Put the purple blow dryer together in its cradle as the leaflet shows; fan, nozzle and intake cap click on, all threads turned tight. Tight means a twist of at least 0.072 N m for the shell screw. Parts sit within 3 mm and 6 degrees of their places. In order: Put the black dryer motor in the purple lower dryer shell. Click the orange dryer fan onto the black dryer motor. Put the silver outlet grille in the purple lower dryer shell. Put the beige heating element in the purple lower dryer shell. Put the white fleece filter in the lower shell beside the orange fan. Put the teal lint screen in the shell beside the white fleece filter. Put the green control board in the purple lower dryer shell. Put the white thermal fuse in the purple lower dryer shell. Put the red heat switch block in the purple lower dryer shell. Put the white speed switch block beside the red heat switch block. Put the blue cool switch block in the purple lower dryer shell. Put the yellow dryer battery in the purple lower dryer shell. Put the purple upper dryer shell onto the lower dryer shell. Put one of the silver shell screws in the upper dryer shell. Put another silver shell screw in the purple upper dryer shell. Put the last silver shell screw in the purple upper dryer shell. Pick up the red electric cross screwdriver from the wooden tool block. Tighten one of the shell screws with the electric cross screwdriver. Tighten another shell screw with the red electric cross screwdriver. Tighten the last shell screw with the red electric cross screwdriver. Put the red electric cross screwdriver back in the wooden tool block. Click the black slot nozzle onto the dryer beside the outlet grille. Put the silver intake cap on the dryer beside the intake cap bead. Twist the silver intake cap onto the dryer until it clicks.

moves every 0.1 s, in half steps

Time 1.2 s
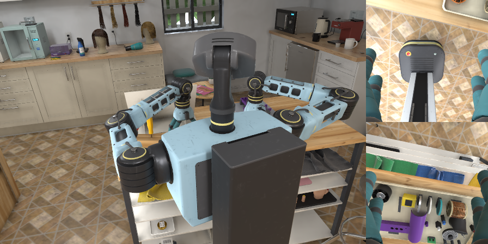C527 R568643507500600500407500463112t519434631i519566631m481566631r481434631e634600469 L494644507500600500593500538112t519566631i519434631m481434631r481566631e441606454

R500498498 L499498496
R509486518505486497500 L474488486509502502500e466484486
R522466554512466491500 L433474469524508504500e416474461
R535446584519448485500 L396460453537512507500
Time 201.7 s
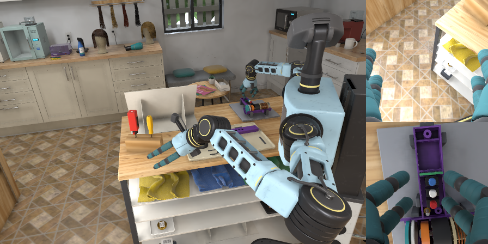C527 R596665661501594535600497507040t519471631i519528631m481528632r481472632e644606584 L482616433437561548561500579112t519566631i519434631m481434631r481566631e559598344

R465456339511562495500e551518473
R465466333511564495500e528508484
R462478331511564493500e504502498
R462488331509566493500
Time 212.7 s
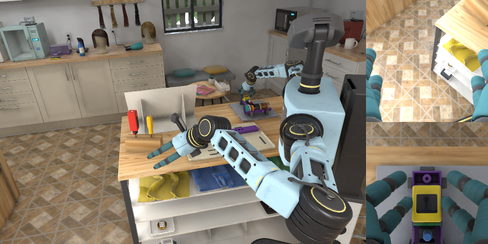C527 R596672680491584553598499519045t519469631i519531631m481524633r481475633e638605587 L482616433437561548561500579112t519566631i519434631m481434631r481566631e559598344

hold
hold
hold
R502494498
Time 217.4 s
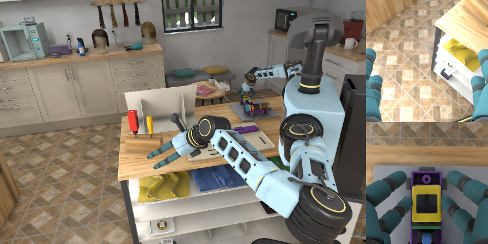C527 R596674681491584554598498519045t519469631i519531631m481524633r481475633e637605587 L482616433437561548561500579112t519566631i519434631m481434631r481566631e559598344

R502506498
R501504496
hold
hold
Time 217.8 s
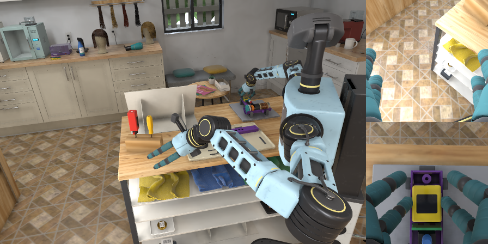C527 R596675680491584554598498519045t519469631i519531631m481524633r481475633e636605587 L482616433437561548561500579112t519566631i519434631m481434631r481566631e559598344

hold
Rm500507500r500494500
Rm500512500r500490500
Rm500513500r500487500
Rm500507499r500494499
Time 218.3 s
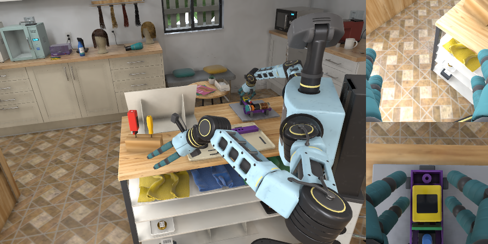C527 R596675680491584554598498519045t519469631i519531631m481533633r481467633e636605587 L482616433437561548561500579112t519566631i519434631m481434631r481566631e559598344

Rm500500499r500501499
Rm500496499r500504499
Rm500496499
hold
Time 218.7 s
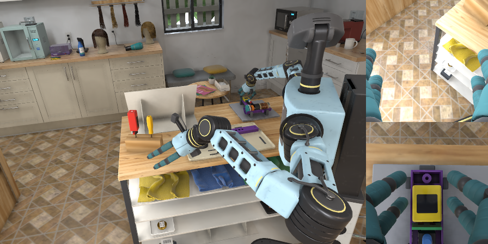C527 R596675680491584554598498519045t519469631i519531631m481532632r481468632e636605587 L482616433437561548561500579112t519566631i519434631m481434631r481566631e559598344

hold
R502486498
R502472498
R502454498
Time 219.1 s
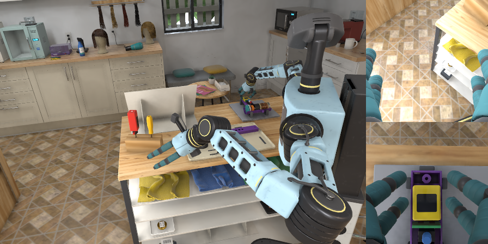C527 R596673680491584554598498520045t519469631i519531631m481532631r481468632e637605587 L482616433437561548561500579112t519566631i519434631m481434631r481566631e559598344

R502442498
R502452498
hold
hold
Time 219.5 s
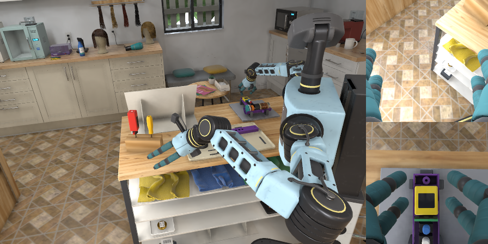C527 R596666680491584554598498520045t519469631i519531631m481532631r481468632e639605586 L482616433437561548561500579112t519566631i519434631m481434631r481566631e559598344

hold
hold
R498476486495522507500t500495500i500505500m500504500r500496500
R496454472489544511500
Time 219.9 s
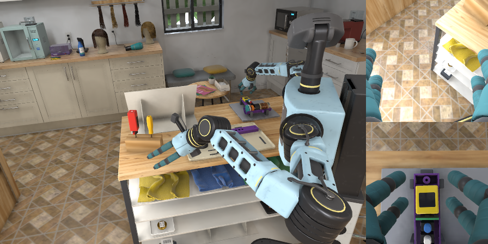C527 R596665680493585553599500514049t519467631i519532631m481533631r481467632e639605586 L482616433437561548561500579112t519566631i519434631m481434631r481566631e559598344

R493436463486562516500
R493430459486570518500
R493430459484572518500
R493428459484574518500
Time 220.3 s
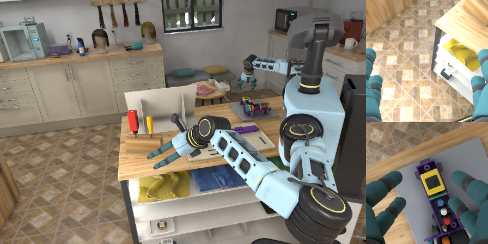C527 R595654673503588547597509477055t519464631i519535631m481535631r481465632e640604586 L482616433437561548561500579112t519566631i519434631m481434631r481566631e559598344

R493428459484574518500
R493428459484574518500
R493428459484572518500
R493428459484572518500
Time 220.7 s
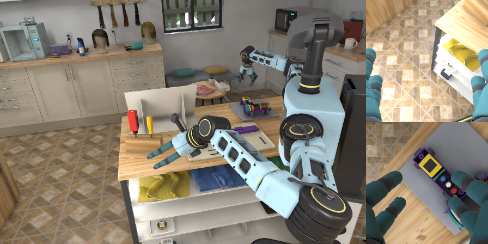C527 R594643667509593536579515440055t519464631i519535631m481535631r481464632e636602587 L482616433437561548561500579112t519566631i519434631m481434631r481566631e559598344

R493430459482572518500
R495430458482574516500
R493430459482574516500
R495430458482574516500
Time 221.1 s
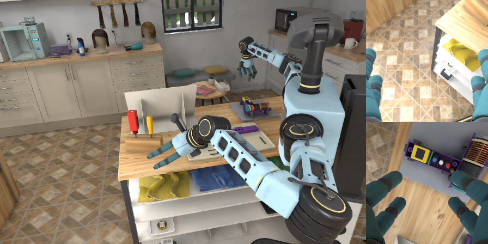C527 R593632660512597523547515413055t519464631i519535631m481535631r481464632e631599588 L482616433437561548561500579112t519566631i519434631m481434631r481566631e559598344

R495428458484572518500
R495428458484572518500
R495428458484572518500
R495430458482572516500e475466497
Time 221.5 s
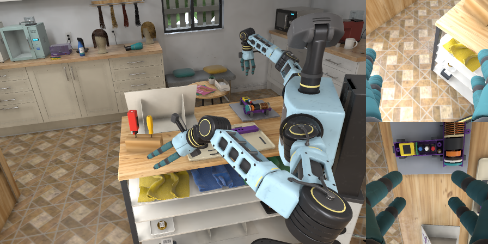C527 R592621654508599510508510401055t519464631i519535631m481535631r481464632e627596589 L482616433437561548561500579112t519566631i519434631m481434631r481566631e559598344

R493436461484566516500e487454496
R495440464486562514500e495448493
R500448470489552511500e503452492
R505464479493534507500
